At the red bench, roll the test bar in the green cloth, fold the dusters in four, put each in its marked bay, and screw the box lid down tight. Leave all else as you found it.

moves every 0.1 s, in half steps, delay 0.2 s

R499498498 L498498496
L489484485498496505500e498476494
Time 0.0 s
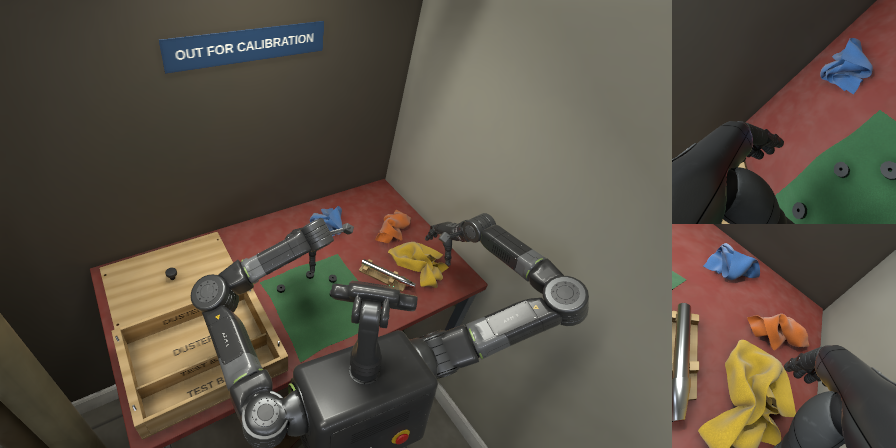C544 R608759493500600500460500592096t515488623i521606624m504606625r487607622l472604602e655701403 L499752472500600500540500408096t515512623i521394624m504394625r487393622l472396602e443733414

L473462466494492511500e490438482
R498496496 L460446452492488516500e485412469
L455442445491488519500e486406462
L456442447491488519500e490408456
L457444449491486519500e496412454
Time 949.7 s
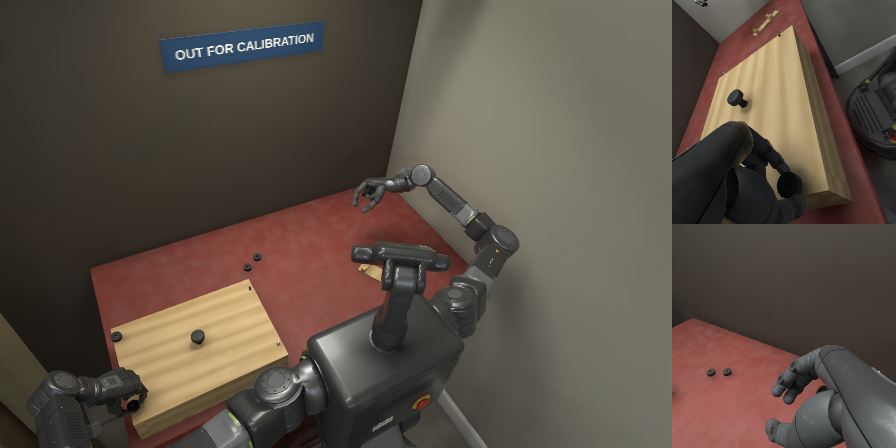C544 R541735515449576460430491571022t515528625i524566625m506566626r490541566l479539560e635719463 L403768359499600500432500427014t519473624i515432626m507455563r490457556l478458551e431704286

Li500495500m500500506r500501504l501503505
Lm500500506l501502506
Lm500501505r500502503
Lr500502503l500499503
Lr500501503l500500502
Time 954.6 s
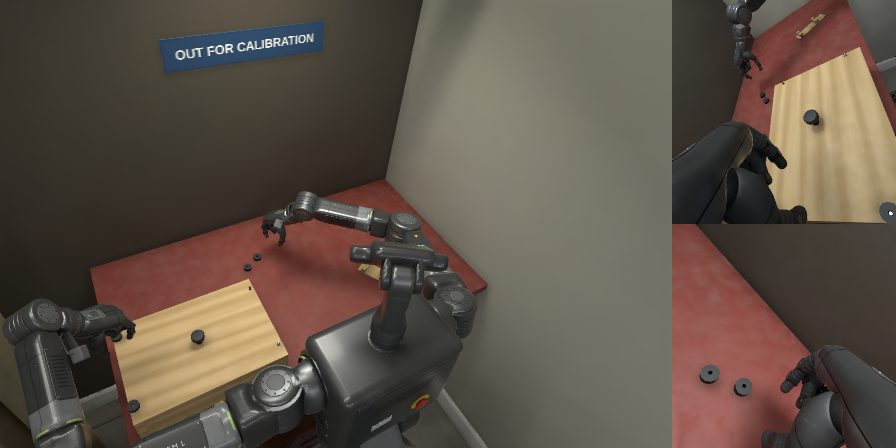C544 R469771504494600493420500561027t515517624i515576625m506543575r490540566l478539559e569723475 L396733379500600499441500419028t515483624i515423626m507457574r490460566l478461560e420707301

R472526495505498496500
R474524494505498496500
R476524495506498498500
R479520496506498498500
R481518495506498498500
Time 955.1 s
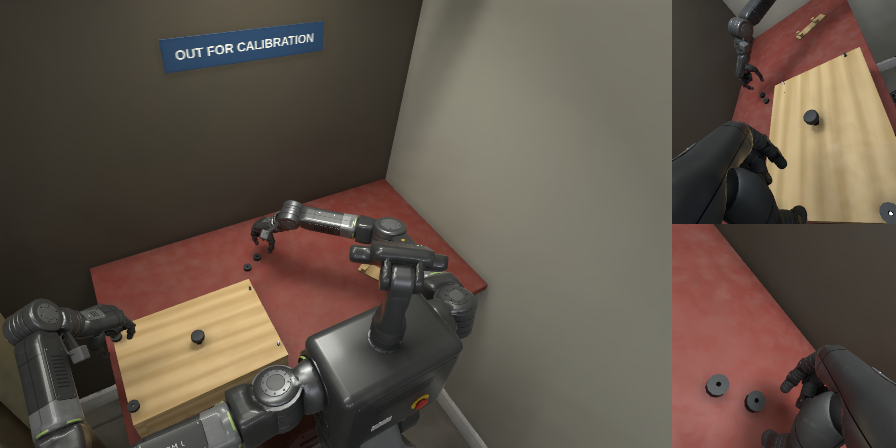C544 R461779503498600497419500559027t515517624i515576625m506543575r490540566l478539559e558726471 L396733379500600499441500419028t515483624i515423626m507457574r490460566l478461560e420707301

R487512495
hold
hold
R503496501
hold
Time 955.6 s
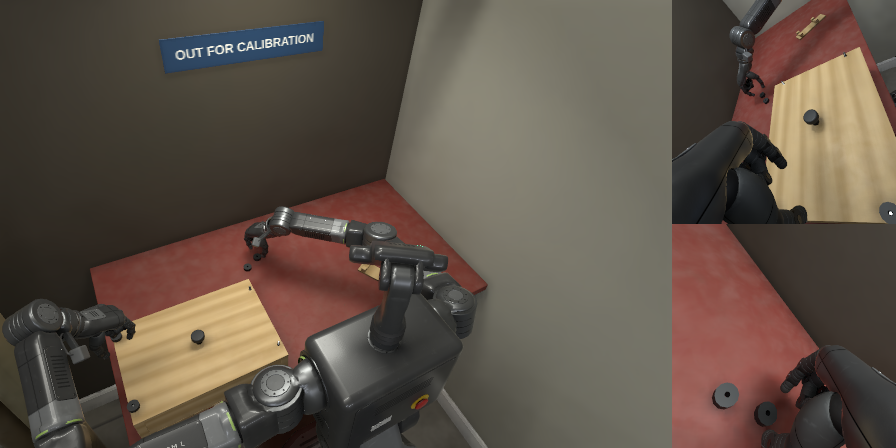C544 R456784502500600500418500558027t515517624i515576625m506543575r490540566l478539559e553728468 L396733379500600499441500419028t515483624i515423626m507457574r490460566l478461560e420707301

hold
hold
hold
R504498500 L506496498
hold
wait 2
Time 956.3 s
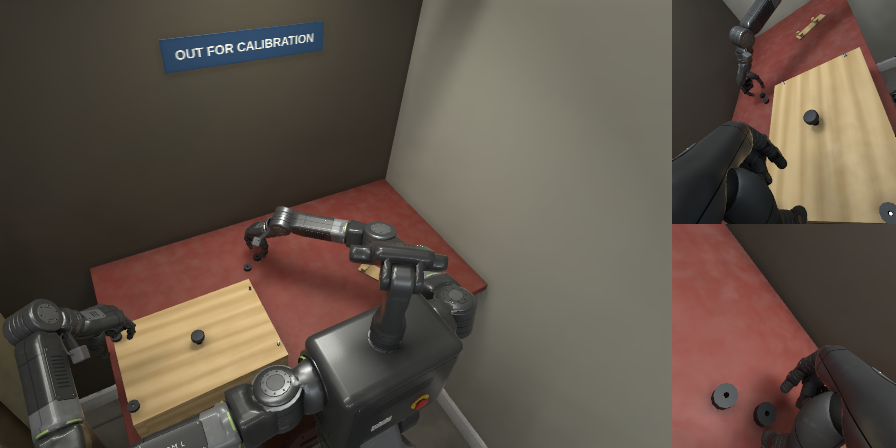C544 R456783503500600500418500558027t515517624i515576625m506543575r490540566l478539559e553727468 L396733379500600499441500419028t515483624i515423626m507457574r490460566l478461560e420706301

R502502499
R502508499
R502512499
R502512499499498498500
R502514499
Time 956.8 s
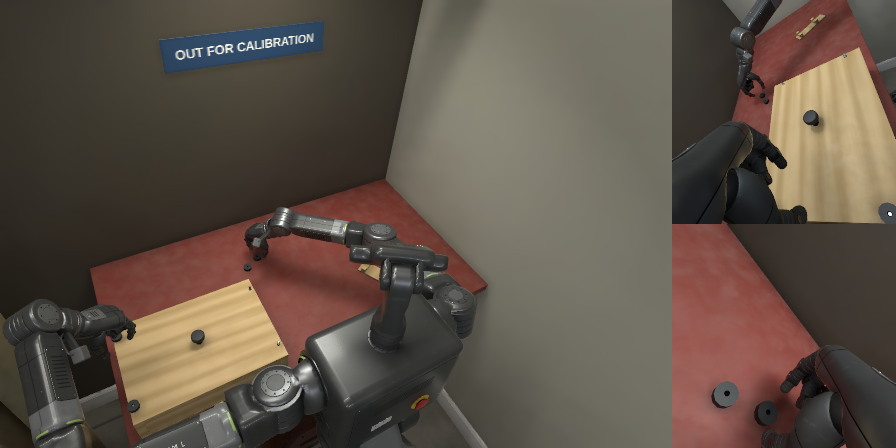C544 R456785503500600500419500558027t515517624i515576625m506543575r490540566l478539559e552728467 L396733379500600499441500419028t515483624i515423626m507457574r490460566l478461560e420706301

R502514499
R502514499
R502512499
R502512499
R502510499
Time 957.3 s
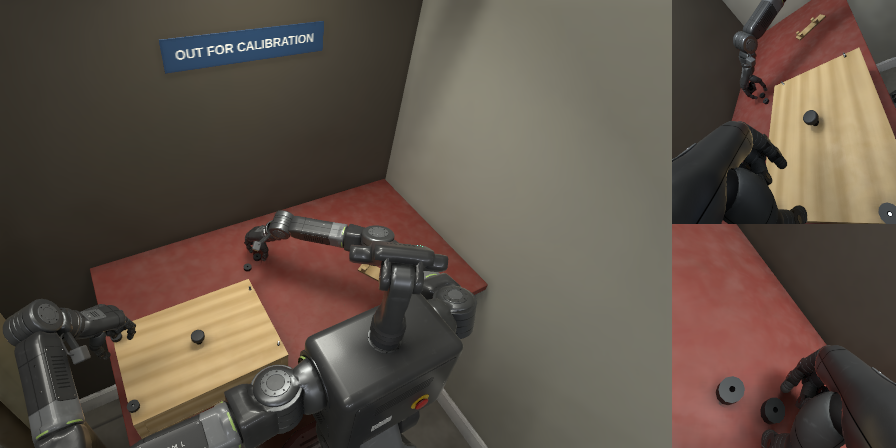C544 R456789503501600500418501557027t515517624i515576625m506543575r490540566l478539559e551730466 L396733379500600499441500419028t515483624i515423626m507457574r490460566l478461560e420706301

R502508499
R502504499
hold
hold
R504498500t500503500i500497500
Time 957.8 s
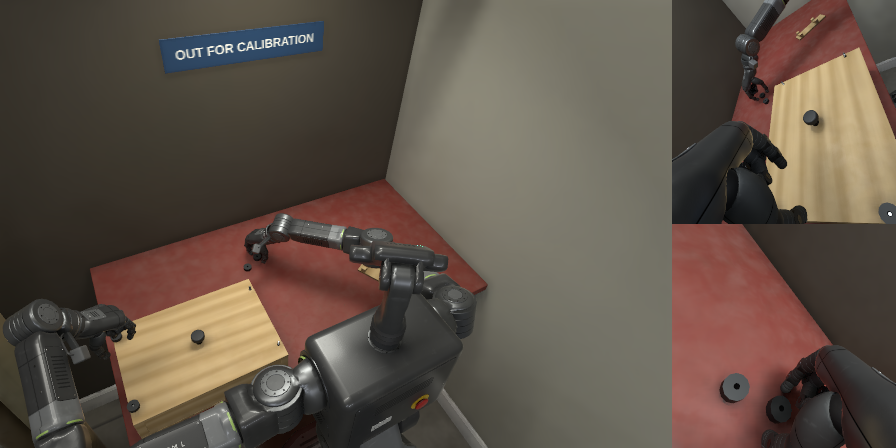C544 R456792503501600500418501557027t515517624i515576625m506543575r490540566l478539559e550731465 L396733379500600499441500419028t515483624i515423626m507457574r490460566l478461560e420706301

Rt500509500i500492500
Rt500512500i500488500
R502498499t500503500i500498500
Rt501507499i501493499m500500498r500501498l501500499
Rt500503500i500496500m500500499r500501500l501500500
Rt500502499i500496499
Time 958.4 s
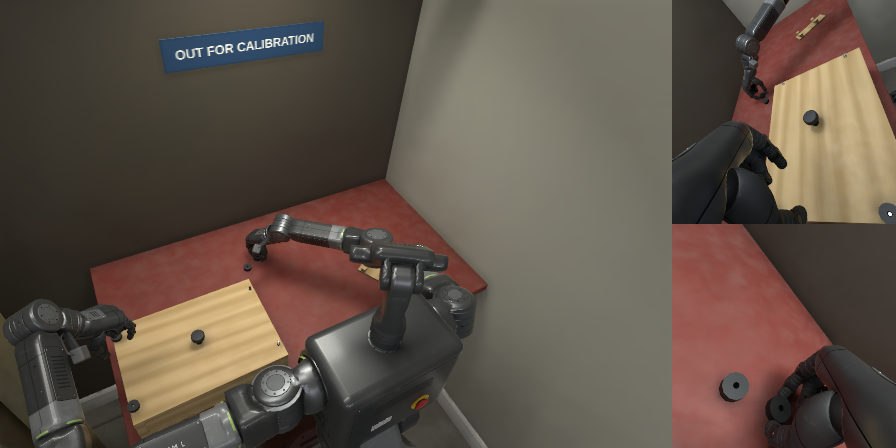C544 R456792503501600500418501557014t515526624i515568625m506543575r490540566l478539559e551732465 L396733379500600499441500419028t515483624i515423626m507457574r490460566l478461560e420706301

Rt500506498i500494498m500500499r500500499l500500499
Rt501510497i501490497m500500497r500500497l500500497
hold
Rt501510498m500500497r500500497l501500497
Ri501490498m500500497r500500497
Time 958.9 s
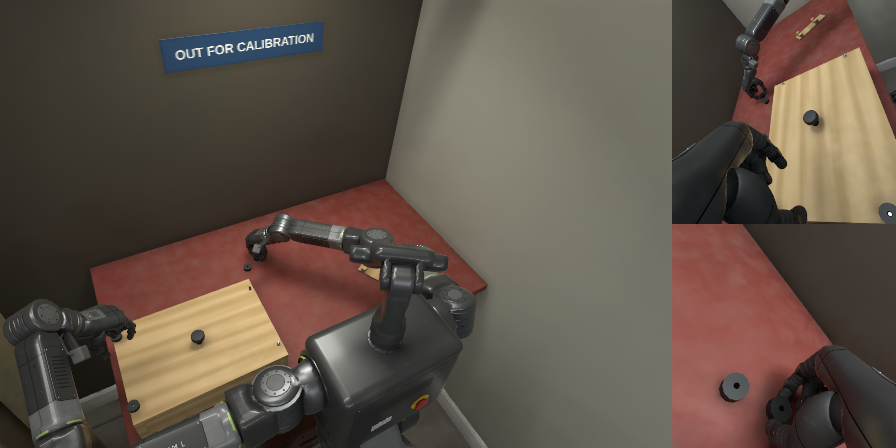C544 R456792503501600500418501557011t515528624i515565625m506544571r490541564l479539557e551732465 L396733379500600499441500419028t515483624i515423626m507457574r490460566l478461560e420706301

Rm500500497l501501498
Rm500500497r500500497l500500498
hold
Ri502490497m500500497r500500497l500500498
R502494499
R504488498501498502500
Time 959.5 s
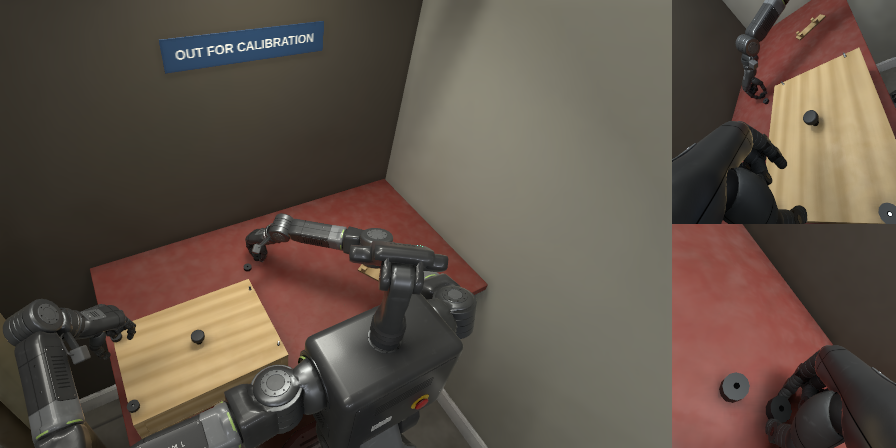C544 R456792503501600500418501557011t515528624i515565625m506544567r491540559l479540554e551732465 L396733379500600499441500419028t515483624i515423626m507457574r490460566l478461560e420706301

R504482498t500510497m500501498r499501499l500501499
R504478500500498500500
R502476499500496500500
R502474499r500501499l500501499e502482506
R503472497500496500500
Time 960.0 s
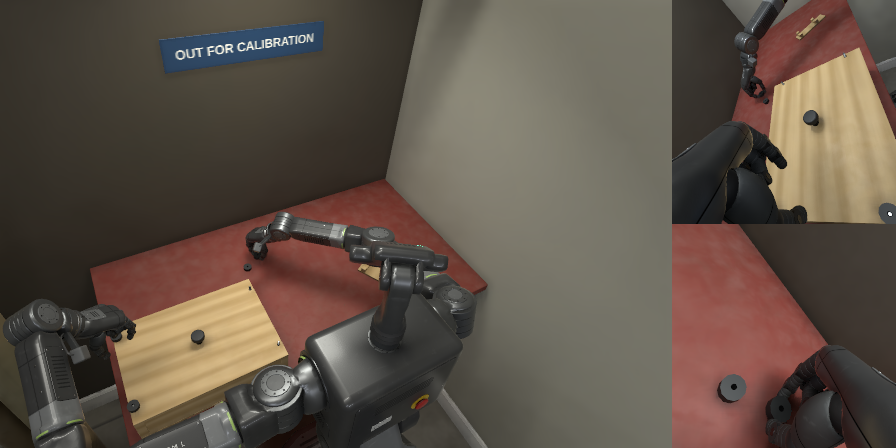C544 R457789503500600500417500556011t515528624i516565625m507545563r490541557l479541552e552731466 L396733379500600499441500419028t515483624i515423626m507457574r490460566l478461560e420706301

R503468497
R505464496500494500500r500502499
R504460494501488502500
R503454492499482503500
R502452490498480501500
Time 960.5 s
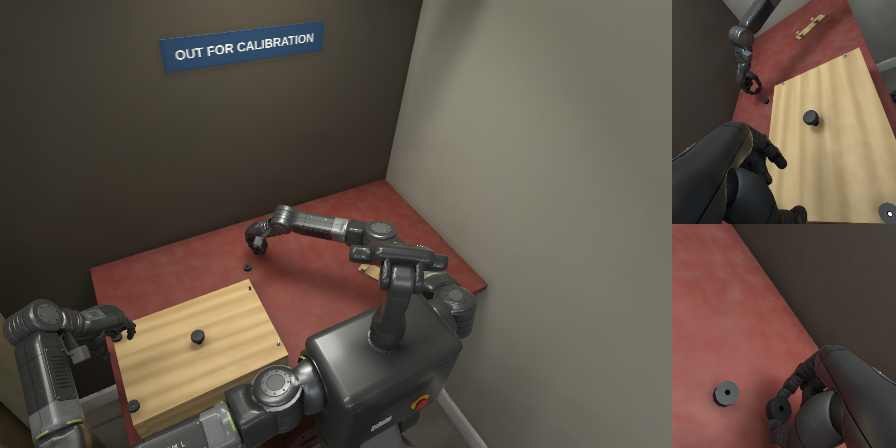C544 R457782502500600500415500553011t515528624i516565625m507545563r490542556l478542551e553727468 L396733379500600499441500419028t515483624i515423626m507457574r490460566l478461560e420706301

R501448487500480500500
R501446482500480500500
R503444477500478500500
R503448471500478500500
R504450464500478500500e505474507
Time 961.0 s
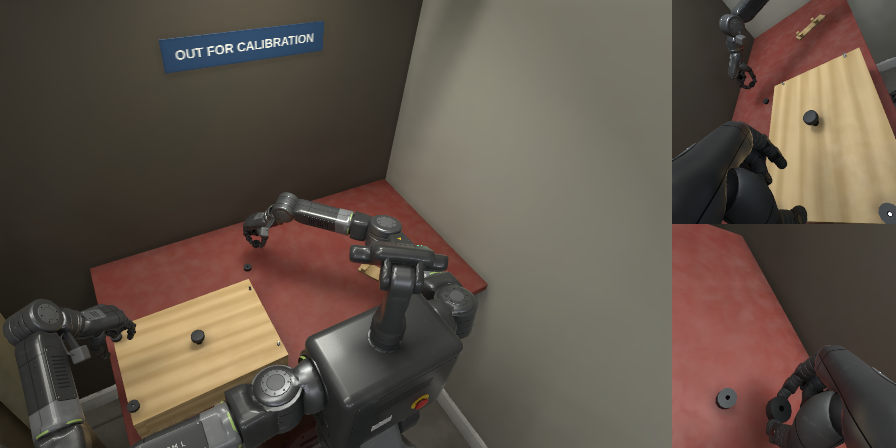C544 R456770499500600500408500538011t515528624i516564625m507545563r490543556l478542551e555722470 L396733379500600499441500419028t515483624i515423626m507457574r490460566l478461560e420706301

R504452457500478500500
R504458448500474500500
R506464441498472501500
R505472435497470499500
R506478432499470498500
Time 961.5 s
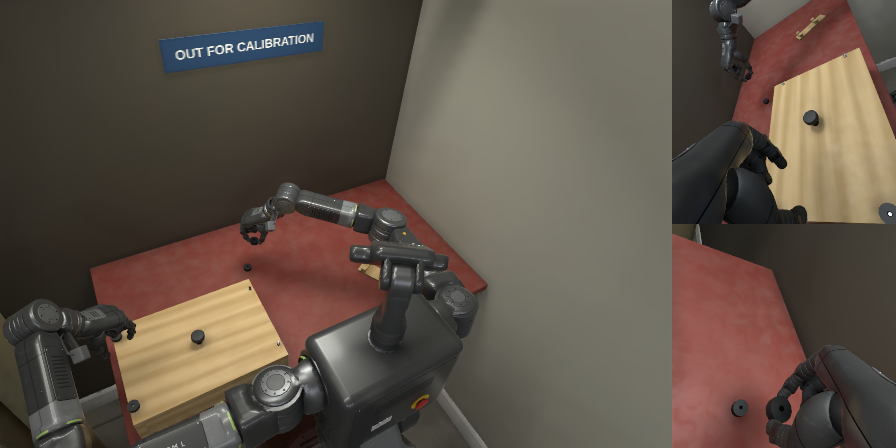C544 R457758490499600501402499518011t515528624i516564625m507545563r490543556l478542551e557717472 L396733379500600500441500419028t515483624i515423626m507457574r490460566l478461560e420706301

R505484430500472500500
R507490434500472500500
R508494436500472500500
R507498439498472501500
R505502446498474501500e495502498
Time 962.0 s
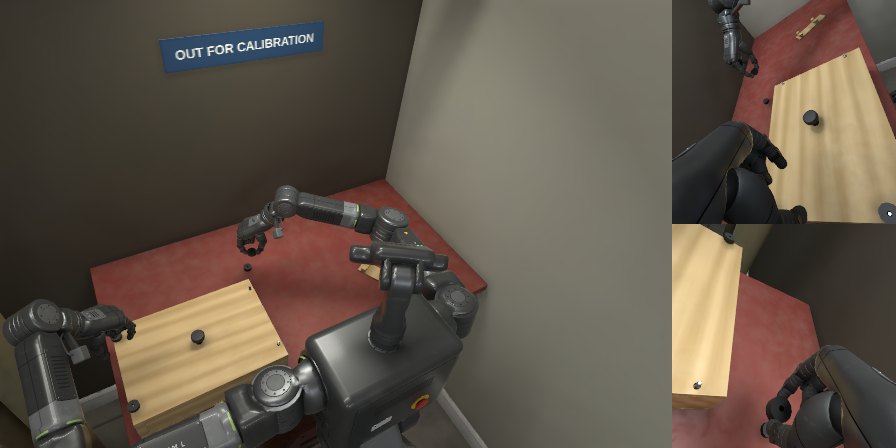C544 R457753472500600500400500492011t515528624i516564625m507545563r490543556l478542551e558717472 L396733379500600499441500419028t515483624i515423626m507457574r490460566l478461560e420706301

R504504453500476500500
R504504459500478500500
R505508465500484500500
R504510474500490500500
R504510479498492501500t502510498
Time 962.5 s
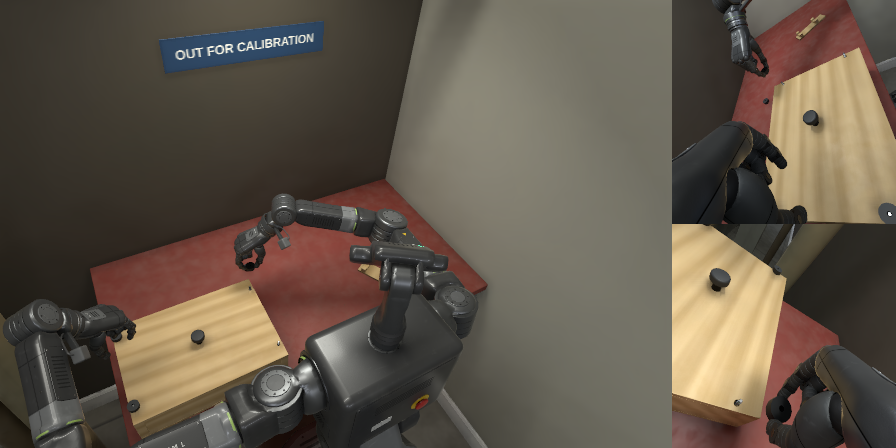C544 R458754459500600500405500470011t515528624i516564625m507545563r490543556l478542551e557718472 L396733379500600499441500419028t515483624i515423626m507457574r490460566l478461560e420707301

R504510483498492501500
R503510486500492500500
R502508488500492500500
R502508490500492500500
R502506495
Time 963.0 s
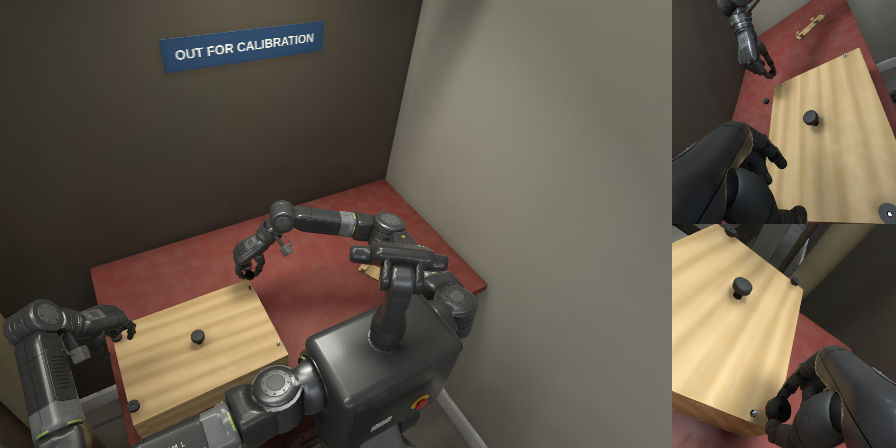C544 R458757454499600500408499462011t515528624i516564625m507545563r490543556l478542551e557721471 L396733379500600500441500419028t515483624i515423626m507457574r490460566l478461560e420707301

R503502497500498500500
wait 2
R503498501
R503500501
R501508502
R500518500
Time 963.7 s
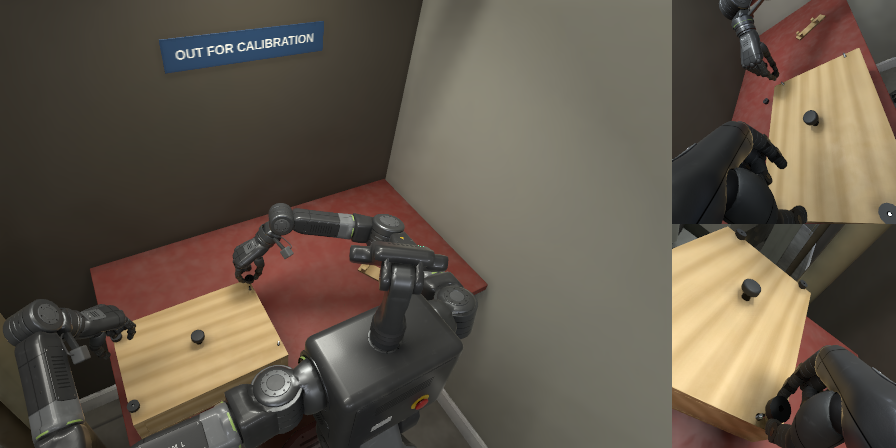C544 R458758452500600500409500458011t515528624i516564625m507545563r490543556l478542551e556722471 L396733379500600500441500419028t515483624i515423626m507457574r490460566l478461560e420707301

R500522500
R502518499
R502514499
R504510498
hold
